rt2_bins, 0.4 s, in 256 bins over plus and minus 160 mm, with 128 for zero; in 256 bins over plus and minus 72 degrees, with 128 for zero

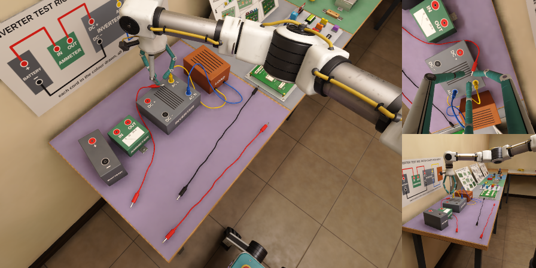R 733 -264 134, 0 0 -100, 57 -82 0, 25, tips 0 -19 199, 16 10 199, -17 9 199. Base. Camera 267 91 819, 28 -37 -88, -76 -65 3

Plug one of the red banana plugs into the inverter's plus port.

0 144 131 109 128 129 157 218 128 128 128 128 128 128 128 128 128 128 128 128
